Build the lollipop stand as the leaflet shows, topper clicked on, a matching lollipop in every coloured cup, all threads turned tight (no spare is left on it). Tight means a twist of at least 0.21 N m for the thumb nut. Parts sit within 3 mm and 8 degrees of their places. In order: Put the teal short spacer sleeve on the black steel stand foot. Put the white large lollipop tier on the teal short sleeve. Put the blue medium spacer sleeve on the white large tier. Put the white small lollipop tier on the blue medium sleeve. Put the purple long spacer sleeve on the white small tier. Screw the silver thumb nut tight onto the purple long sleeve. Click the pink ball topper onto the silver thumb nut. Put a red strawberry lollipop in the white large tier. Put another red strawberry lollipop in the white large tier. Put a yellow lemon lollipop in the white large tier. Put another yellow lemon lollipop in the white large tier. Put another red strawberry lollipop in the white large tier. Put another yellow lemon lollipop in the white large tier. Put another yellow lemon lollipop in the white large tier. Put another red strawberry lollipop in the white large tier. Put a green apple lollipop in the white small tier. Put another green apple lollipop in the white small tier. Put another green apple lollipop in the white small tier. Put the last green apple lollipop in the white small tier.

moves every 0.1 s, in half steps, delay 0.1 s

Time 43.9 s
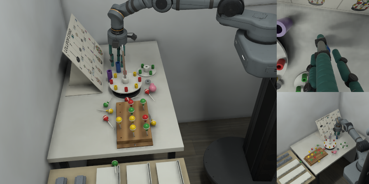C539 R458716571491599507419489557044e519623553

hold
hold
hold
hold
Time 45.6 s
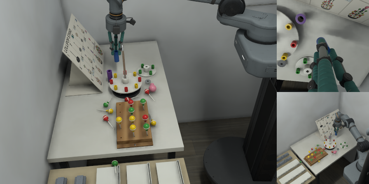C539 R459692565490599504408489539025e521606552

R508406453500466497500e515450477
R510408451499466496500
R510408449498464497500
R512414445499464498500
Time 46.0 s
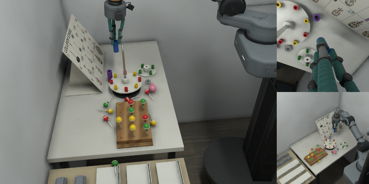C539 R460672555491600502402490515025e525594547

R514418441499466498500
R516424437500468497500
R516432437502470499500
R515446442500472500500
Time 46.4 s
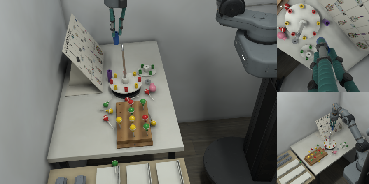C539 R464654542491600499401491490025e529584540

R515460455499478498500
R512476469499486498500
R506486481500492500500
R503494490
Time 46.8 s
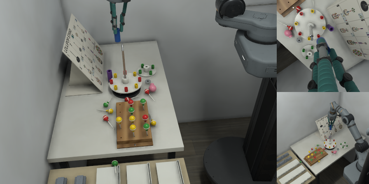C539 R466647533491600498403491476025e532579535

hold
hold
hold
R509502496499500498500
R517502490
